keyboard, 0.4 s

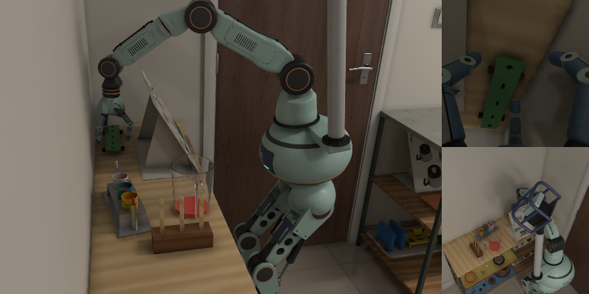R -373 621 1461, -6 100 -3, -100 -6 -3, 100, tips 0 -58 147, 50 29 147, -50 29 147. Base. Camera 697, 1 41 91, 100 -3 0

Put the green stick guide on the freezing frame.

> a24 f13 w79 i1 q7 l1
